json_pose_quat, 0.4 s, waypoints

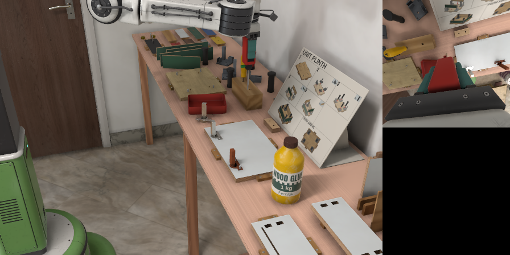R 831 114 264, 2 -1 -100, -5 -100 1, 46. Camera 204 -1327 864, 23 83 -51, 96 -28 -3
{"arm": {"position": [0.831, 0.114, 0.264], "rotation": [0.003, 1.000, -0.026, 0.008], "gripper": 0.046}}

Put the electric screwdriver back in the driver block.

{"arm": {"position": [0.886, 0.212, 0.252], "rotation": [0.000, 0.999, -0.032, 0.010], "gripper": 0.037}}
